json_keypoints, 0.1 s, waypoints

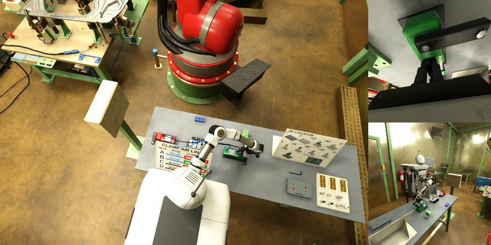R 585 -343 65, 2 43 -90, -100 5 0, 14. Base. Camera 104 -23 1615, 38 10 -92, 21 -98 -2
{"arm": {"points": [582.4, -394.4, 173.5, 601.7, -343.8, 65.1, 568.0, -342.1, 65.1]}, "base": [0.0, 0.0, 0.000]}

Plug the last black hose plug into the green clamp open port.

{"arm": {"points": [582.9, -395.3, 171.9, 606.0, -344.6, 63.4, 562.3, -342.6, 63.9]}, "base": [-0.2, -0.1, 0.000]}
